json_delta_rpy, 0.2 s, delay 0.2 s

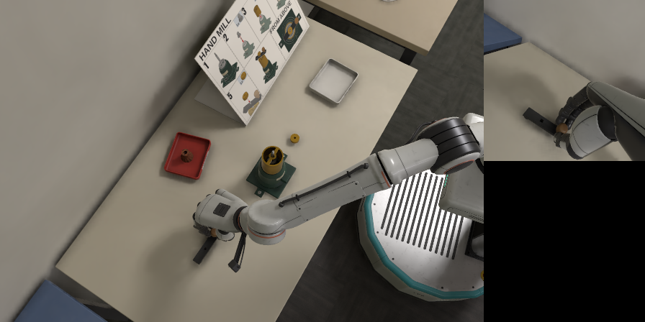R 748 480 835, 3 9 -100, 98 -19 1, 13, tips 21 48 176, 33 83 178, 9 84 178, -14 57 86, -30 57 78. Camera 540 695 2119, 16 -32 -94, -93 -36 -3

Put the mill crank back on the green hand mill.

{"arm": {"position": {"x": 0.0, "y": -0.3, "z": 19.2}, "grip": 0.00, "thumb": {"thumb_x": 0.1, "thumb_y": 1.5, "thumb_z": -0.5}, "index": {"index_x": -0.5, "index_y": -1.8, "index_z": -1.4}, "ring": {"ring_x": -0.4, "ring_y": 0.3, "ring_z": -1.1}, "little": {"little_x": -0.2, "little_y": 0.8, "little_z": -1.9}}}
